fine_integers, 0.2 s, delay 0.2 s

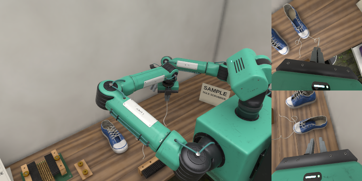R 741 -133 193, 4 53 -84, 100 -6 1, 18. L 515 -52 287, 13 -12 -98, -63 -77 1, 2. Base. Camera -200 650 1073, 67 -46 -59, -58 -81 -3
74059,-13293,19301,-19601,-18572,-5753,1807,51491,-5193,28692,28847,-10304,2551,169,0,0,0

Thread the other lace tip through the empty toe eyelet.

73534,-15438,20795,-19210,-18350,-6181,2107,49434,-435,23364,30378,-6281,2067,3,4,1,-6
